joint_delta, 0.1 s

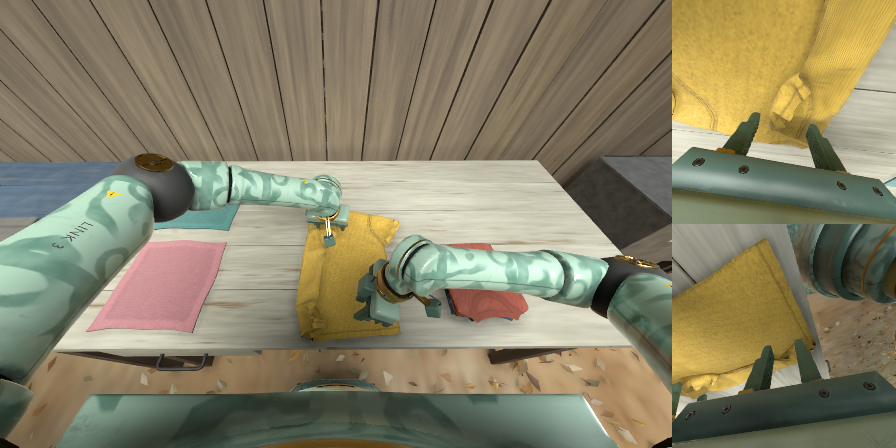R joints 56 39 -83 130 81 -88 34, 296 -55 877, -1 35 -94, -98 18 8, 30. L joints 86 6 -115 71 85 -62 88, 558 17 831, 33 -5 -94, 14 99 -1, 65. Torso joints 351. Base. Head 0 52. Camera 136 0 1380, 61 0 -79, 0 -100 0

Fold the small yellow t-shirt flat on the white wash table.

R532521495507544456586500 L500526508530492525466500 B500500500
